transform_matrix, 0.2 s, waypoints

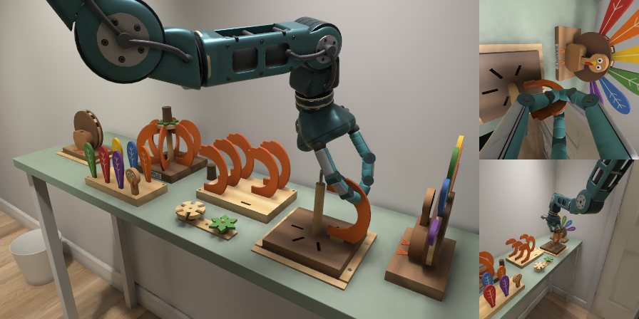R 509 -242 122, 3 -57 -82, -41 -76 51, 0, tips 0 -6 151, 5 3 151, -11 6 152. Base. Camera 18 -446 381, 68 63 -37, 68 -73 -1
matrix: 0.912 -0.409 0.034 0.509 -0.320 -0.760 -0.566 -0.242 0.257 0.505 -0.824 0.122; gripper: 0.000; thumb: 0.000 -0.006 0.151; index: 0.005 0.003 0.151; middle: -0.011 0.006 0.152
base: 0.000 0.000 0.000

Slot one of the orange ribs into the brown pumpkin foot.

matrix: 0.912 -0.409 0.034 0.509 -0.320 -0.760 -0.566 -0.242 0.257 0.505 -0.824 0.113; gripper: 0.021; thumb: 0.000 0.013 0.138; index: -0.020 -0.012 0.130; middle: 0.016 -0.010 0.131
